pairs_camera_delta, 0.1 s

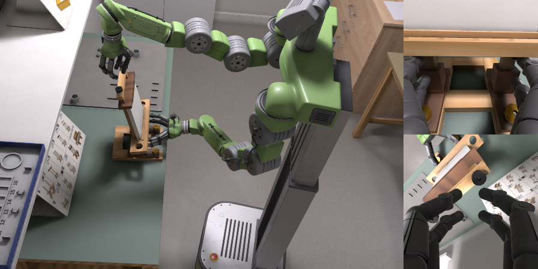R -314 -232 1621, -8 65 76, -61 57 -55, 22, tips 18 -19 147, 18 19 147, -18 19 147, -18 -19 147. L -234 -18 1946, -99 8 8, -1 -76 65, 124, tips 19 71 146, 18 -70 146, -18 -70 147, -18 70 147. Base. Camera 1579, 10 -65 -76

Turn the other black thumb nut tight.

R: position x=-1 y=-10 z=+4 rotation rx=+1.3 ry=-12.0 rz=-14.0 grip=+1 thumb thumb_x=+0 thumb_y=+0 thumb_z=+0 index index_x=+0 index_y=+0 index_z=+0 middle middle_x=+0 middle_y=-1 middle_z=+0 ring ring_x=+0 ring_y=+0 ring_z=+0 | L: position x=+0 y=+0 z=+0 grip=+1 thumb thumb_x=+0 thumb_y=-1 thumb_z=+0 index index_x=+0 index_y=-1 index_z=+1 middle middle_x=+0 middle_y=+0 middle_z=+0 ring ring_x=+0 ring_y=+1 ring_z=+0 | base forward=+0 left=+0 turn_left=+0.0
